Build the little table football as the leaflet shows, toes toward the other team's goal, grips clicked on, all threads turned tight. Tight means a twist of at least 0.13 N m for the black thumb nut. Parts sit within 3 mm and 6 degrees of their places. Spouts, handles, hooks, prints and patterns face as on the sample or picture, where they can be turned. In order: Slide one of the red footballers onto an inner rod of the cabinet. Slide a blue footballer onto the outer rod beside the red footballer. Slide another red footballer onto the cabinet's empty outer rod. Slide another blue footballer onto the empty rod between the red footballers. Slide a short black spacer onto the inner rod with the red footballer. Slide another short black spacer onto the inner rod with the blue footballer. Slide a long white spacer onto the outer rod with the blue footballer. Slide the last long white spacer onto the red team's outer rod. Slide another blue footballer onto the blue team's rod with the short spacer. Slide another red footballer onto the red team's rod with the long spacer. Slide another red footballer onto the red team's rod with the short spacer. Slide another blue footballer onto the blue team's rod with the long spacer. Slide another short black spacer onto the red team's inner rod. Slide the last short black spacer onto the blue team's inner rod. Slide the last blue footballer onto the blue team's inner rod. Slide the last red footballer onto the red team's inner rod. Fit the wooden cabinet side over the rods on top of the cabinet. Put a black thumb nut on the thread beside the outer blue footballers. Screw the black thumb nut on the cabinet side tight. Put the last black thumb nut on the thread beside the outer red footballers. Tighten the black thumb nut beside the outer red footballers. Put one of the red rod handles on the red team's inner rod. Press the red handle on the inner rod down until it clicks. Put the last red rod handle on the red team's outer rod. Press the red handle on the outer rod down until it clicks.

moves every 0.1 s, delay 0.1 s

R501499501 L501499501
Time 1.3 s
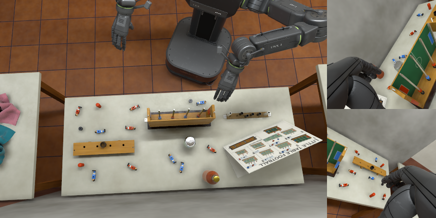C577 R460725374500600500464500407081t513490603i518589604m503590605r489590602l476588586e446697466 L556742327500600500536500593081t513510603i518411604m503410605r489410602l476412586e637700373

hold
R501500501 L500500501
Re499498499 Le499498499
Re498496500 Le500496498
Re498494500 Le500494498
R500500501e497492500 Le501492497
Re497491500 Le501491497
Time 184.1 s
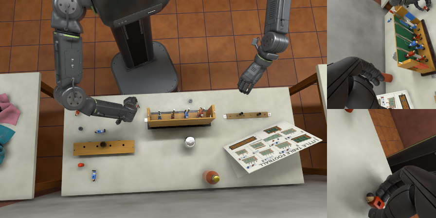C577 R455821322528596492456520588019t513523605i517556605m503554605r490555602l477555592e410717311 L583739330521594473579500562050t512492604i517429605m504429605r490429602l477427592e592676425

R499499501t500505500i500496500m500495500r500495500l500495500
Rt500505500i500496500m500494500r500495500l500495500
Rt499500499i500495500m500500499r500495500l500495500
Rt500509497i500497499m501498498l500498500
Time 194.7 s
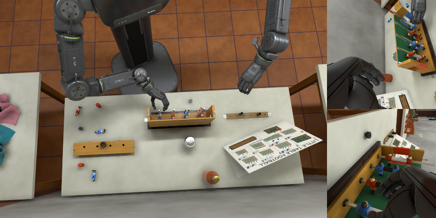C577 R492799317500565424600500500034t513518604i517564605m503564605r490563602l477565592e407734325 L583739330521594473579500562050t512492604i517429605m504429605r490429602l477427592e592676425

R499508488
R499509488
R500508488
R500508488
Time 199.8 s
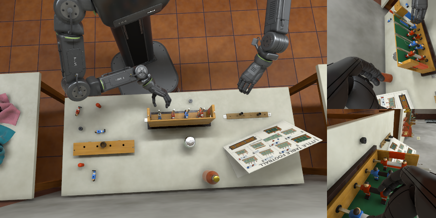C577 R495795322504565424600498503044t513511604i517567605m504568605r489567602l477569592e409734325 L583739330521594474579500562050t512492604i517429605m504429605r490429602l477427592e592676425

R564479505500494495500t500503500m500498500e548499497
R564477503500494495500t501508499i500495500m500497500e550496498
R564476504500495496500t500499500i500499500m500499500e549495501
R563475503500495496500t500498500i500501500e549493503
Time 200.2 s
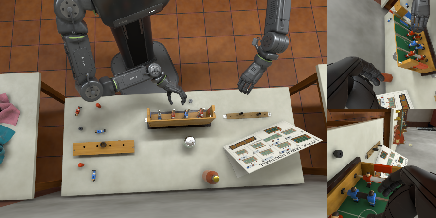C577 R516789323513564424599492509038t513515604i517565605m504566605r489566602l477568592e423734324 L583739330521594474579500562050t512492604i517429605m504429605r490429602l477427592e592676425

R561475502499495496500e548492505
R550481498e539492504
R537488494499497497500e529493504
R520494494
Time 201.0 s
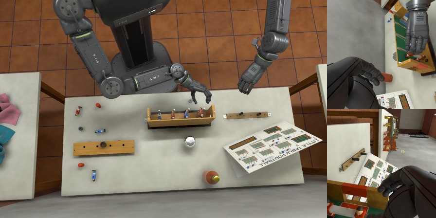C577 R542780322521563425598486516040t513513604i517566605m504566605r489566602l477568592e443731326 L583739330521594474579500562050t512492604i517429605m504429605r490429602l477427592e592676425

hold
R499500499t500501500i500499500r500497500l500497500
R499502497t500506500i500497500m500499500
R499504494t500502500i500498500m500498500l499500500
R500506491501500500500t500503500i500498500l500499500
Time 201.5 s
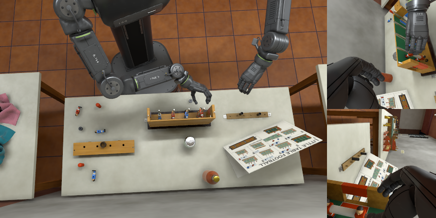C577 R542781321521563425598486516035t513517604i517564605m504565605r490564602l477566592e443731326 L583739330521594474579500562050t512492604i517429605m504429605r490429602l477427592e592676425

R500508489t500507499i500495500m500497500
R500508488t500499500i500499500m500499500
R499508488
R499508488
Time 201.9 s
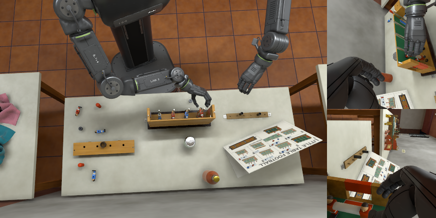C577 R542783317521563425598486516032t513518604i517562605m504563605r490564602l477565592e443731326 L583739330521594474579500562050t512492604i517429605m504429605r490429602l477427592e592676425

R499509488
R500508488
R500508489
R500506491
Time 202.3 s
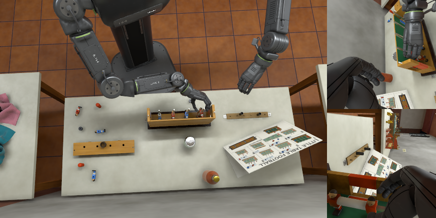C577 R543787313521563425598486516034t513516604i517563605m504563605r490564602l477565592e443731327 L583739330521594473579500562050t512492604i517429605m504429605r490429602l477427592e592676425

R499504494
hold
Rm499500500
hold
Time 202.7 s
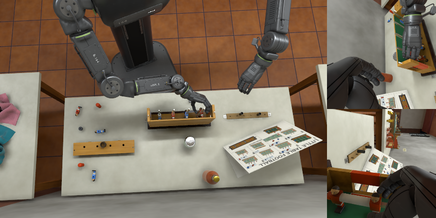C577 R543788311521563425598486516034t513516604i517563605m503563605r490564602l477565592e443731327 L583739330521594473579500562050t512492604i517429605m504429605r490429602l477427592e592676425

hold
Rt500505500i500495500m500495500r500495500l500497500
hold
Ri500495500m500495500r500495500
Rt500504500i500495500m500495500r500494500l500497500
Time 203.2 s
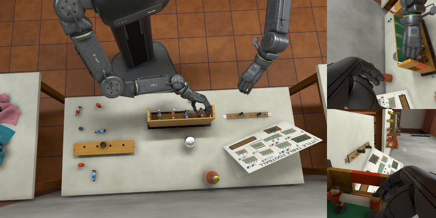C577 R543788311521563425598486516025t513520604i517558605m503558605r490559602l477562592e443731327 L583739330521594474579500562050t512492604i517429605m504429605r490429602l477427592e592676425

Rt500504500i500495500m500495500r500495500l500497500
Rt500504500i500495500m500495500r500494500l500496500
Rt500504500i500494500m500495500r500494500l499496500
Rt500504500i500494500m500495500r500494500l499495500
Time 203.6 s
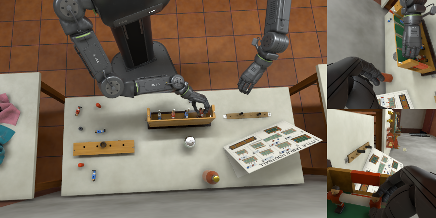C577 R543788311521563425598486516016t513524604i517553605m503552605r490553602l477559592e443731327 L583739330521594474579500562050t512492604i517429605m504429605r490429602l477427592e592676425

Rt500504500i500494500m500495500r500494500l500495500
Rt500501500i500498500m500499500r500494500l500493500
Rt500506498i500496498m500499499l500491500
Rt501511496i500494497m501498498
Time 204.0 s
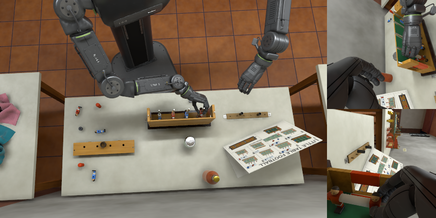C577 R543788312521563425598486516012t513526605i517550606m503550606r489545603l477550592e443731327 L583739330521594473579500562050t512492604i517429605m504429605r490429602l477427592e592676425

Rt501514496i500492497m501496498
Rt501512496
Rt501512496i499491497m500495498l501498499
hold
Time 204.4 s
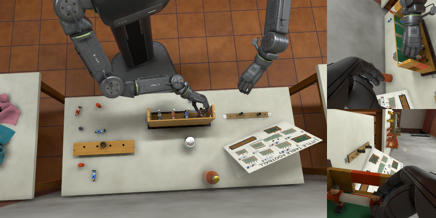C577 R543788311521563425598486516010t513528604i518550606m504550605r489544602l476546592e443731327 L583739330521594474579500562050t512492604i517429605m504429605r490429602l477427592e592676425

hold
R499499500501500500500t501506498i500496498m500498499l500500501
R499499500502500500500t500501500i501500500m501500500
Rt500499500i501501500m500501500r500501500l500502500
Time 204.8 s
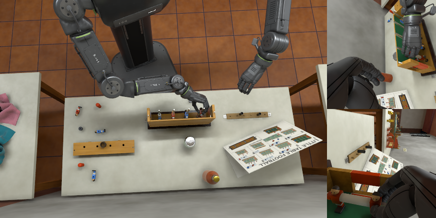C577 R543788311521564426598487516011t513527604i517550605m503550605r489544602l477546592e443731327 L583739330521594474579500562050t512492604i517429605m504429605r490429602l477427592e592676425

Rt500499500i500502500m500502500r500502500
Rt500498500i500502500m500503500r500503500
R499498502t500498500i500503500m500503500r500504500l500504500
R498495506499500500500t500492500i500510500m500508500r500511500l499512500
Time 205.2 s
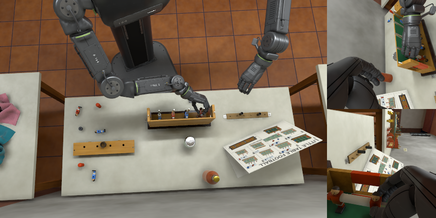C577 R543788311521565427598486516016t513524604i518553606m504554605r489547602l477548592e443731326 L583739330521594474579500562050t512492604i517429605m504429605r490429602l477427592e592676425

R498491513498500500500t500487500i500514500m500513500r500519500l499517500
R498485520t500485500i500516500m500515500r500522500l500520500e501499499
R498481526l500514500e501498498
R498482525l501508499e502498498
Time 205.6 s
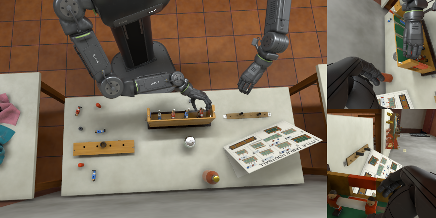C577 R542785316521564426598487516043t513511604i518568606m504567606r489567603l476568592e443731326 L583739330521594474579500562050t512492604i517429605m504429605r490429602l477427592e592676425

R497485520
R498491512
hold
hold
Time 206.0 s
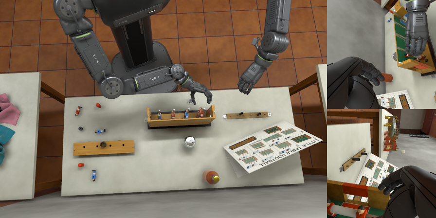C577 R542780322521563426598487516050t512508604i518571606m504570605r489571602l477572591e443731326 L583739330521594473579500562050t512492604i517429605m504429605r490429602l477427592e592676425

hold
R500504507t500504500i500498500m500497500r500497500l500496500
R500512512t500505500i500496500m500495500r500495500l500495500
R500530512499500499500i500496500
R499545506t500503500i500499500m500499500
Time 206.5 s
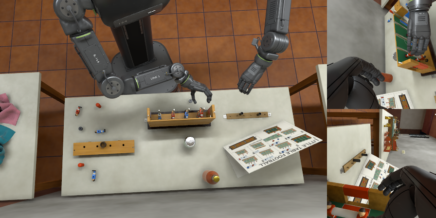C577 R543782324521563426598487516044t513511604i518568606m504567605r489568602l477568591e444733329 L583739330521594474579500562050t512492604i517429605m504429605r490429602l477427592e592676425

R498547497t500508499i500497499m500498499e508513521
R497537491t500501500i500498500m500499500
R497521490500500500500
Rm500501500
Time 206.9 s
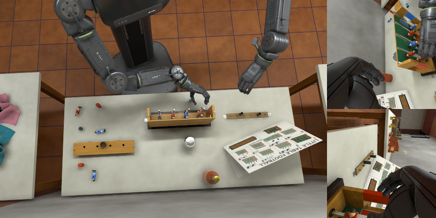C577 R542797323521563425598486516037t513516604i518565605m504565605r489566602l477568591e446736334 L583739330521594473579500562050t512492604i517429605m504429605r490429602l477427592e592676425

hold
hold
hold
R499501498t500501500i500499500r500497500l500497500
R499503495t500506500i500496500m500499500
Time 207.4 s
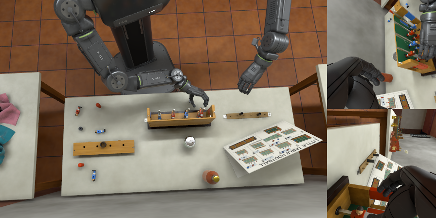C577 R542798322521563425598486516039t512514604i518565606m504566605r489566602l477568591e446736334 L583739330521594473579500562050t512492604i517429605m504429605r490429602l477427592e592676425

R499505492t500502500i500498500m500498500
R498506490t500502500i500498500m500499500
R499507489t500499500m500498500
R499508488m500498500e502502505
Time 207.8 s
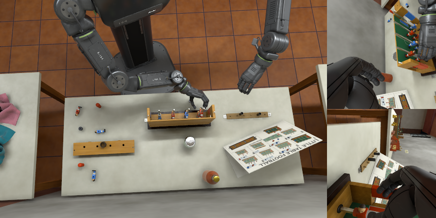C577 R542799320521563425598486516034t513517604i518563606m504565605r489564602l477565591e446736335 L583739330521594474579500562050t512492604i517429605m504429605r490429602l477427592e592676425

R499508488e502504507
R499508488e502505508
R500508488e503504508
R500508488e504504508
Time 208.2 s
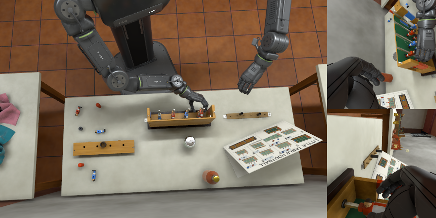C577 R542802316521563425598486516034t512516604i518562606m504563605r489564602l477565591e447737336 L583739330521594474579500562050t512492604i517429605m504429605r490429602l477427592e592676425

R499507490e504503508
R499505492e503503507
Re502502505
hold
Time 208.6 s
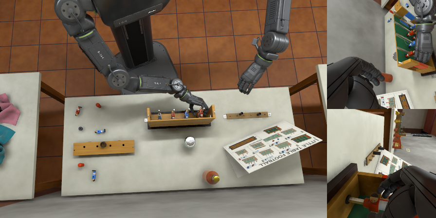C577 R542805312521563425598486516034t512516604i518562606m504563605r489564602l477565591e447739339 L583739330521594473579500562050t512492604i517429605m504429605r490429602l477427592e592676425

hold
R499499500
hold
hold
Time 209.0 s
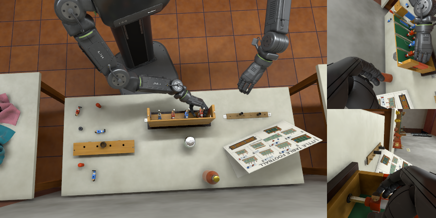C577 R542805311521563425598486516034t512516604i518562606m504563605r489564602l477565591e447739339 L583739330521594474579500562050t512492604i517429605m504429605r490429602l477427592e592676425

Rt500504500i500494500m500496500r500494500l500494500
hold
Rt500504500i500494499m500496500r500494500l500494500
Rt500504500i500494499m500496500r500494500l500495500
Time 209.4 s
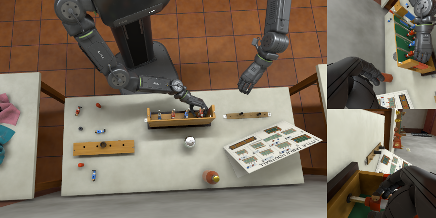C577 R542805311521563425598486516028t513518604i518558606m504560605r489559603l477560591e447739339 L583739330521594473579500562050t512492604i517429605m504429605r490429602l477427592e592676425

Rt500504500i500495500m500496500r500494500l500495500
Rt500504500m500496500r500494500l500495500
Rt500504500i500496500m500496500r500494500l500501500
Rt500504500i500495500m500496500r500494500l500503500
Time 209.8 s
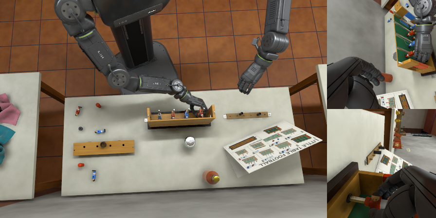C577 R543805311521563425598486516017t513523604i518552605m504555605r489552603l477554591e448739339 L583739330521594473579500562050t512492604i517429605m504429605r490429602l477427592e592676425

Rt500504500i500496500m500496500r500494500
Rt500505500i500500499m500496500r500494499
Rt500501500i500500499
Rt500505498i499494498m500499499r500499499
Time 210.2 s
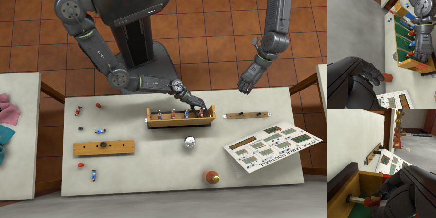C577 R543805311521563425598486516012t513526605i518551606m504551605r489545603l477557591e448739339 L583739330521594473579500562050t512492604i517429605m504429605r490429602l477427592e592676425

Rt501509497i499491498m500498499
Rt501511497i499491498
Ri500491497m500497498r500499500
Rt501509498i500492498m500497499
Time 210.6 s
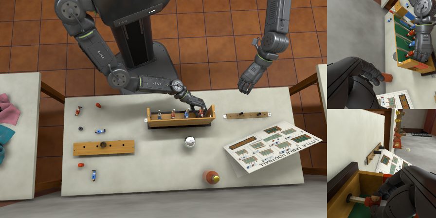C577 R543805311521563425598486516010t513528604i517550606m504551605r489545602l477558591e448739339 L583739330521594474579500562050t512492604i517429605m504429605r490429602l477427592e592676425

hold
Rt501510497i499491497m500497499r501498499
Rt501511496
Rt501512495i499490496
Rt501509497i500493498r500499500
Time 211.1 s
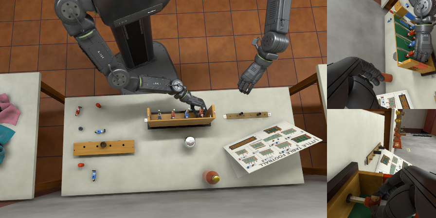C577 R543805311521563425598486516010t513528604i518550606m503551605r490545602l477558591e448739339 L583739330521594474579500562050t512492604i517429605m504429605r490429602l477427592e592676425

R498499500501500500500t500503500i500498500m500499500
R498499500503500501500t500499500i500501500m500501500r500501500
Rt500499500i500501500m500502500r500502500l500502500
R499499500t500498500i500502500m500502500r500502500l500503500
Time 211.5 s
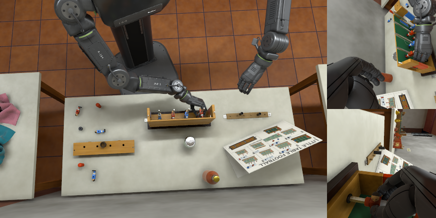C577 R542805311520565426598487516013t513527604i518552606m503552605r490546602l477558591e447739339 L583739330521594473579500562050t512492604i517429605m504429605r490429602l477427592e592676425

Rt500497500i500502500m500503500r500503500l500503500
R499498502t500494500i500507499m500505500r500507500l500506500
R499495506499500499500t500490500i500511499m500510500r500513500l500512500
R498491513498500499500t500486500i500515499m500514500r500517500l501514500
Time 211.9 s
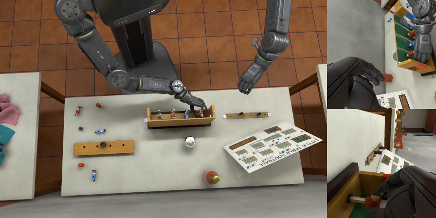C577 R542805312520565427598487515025t512521604i518558606m503558605r490553602l476566592e447739339 L583739330521594474579500562050t512492604i517429605m504429605r490429602l477427592e592676425

R498485521t500487500i500513500m500513500r500518500
R497481526498500500500m500508500r500512500l501502500
R498482525499500500500m500503500l500499500
R498486519l499500500
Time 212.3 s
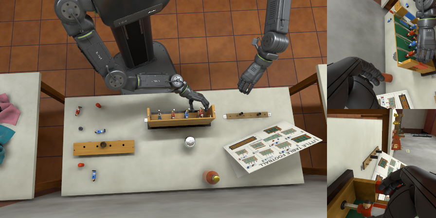C577 R542801318520563425598487516049t512509604i518570606m503570605r490570603l477574592e445740338 L583739330521594473579500562050t512492604i517429605m504429605r490429602l477427592e592676425

R498491512l499499500
hold
hold
hold
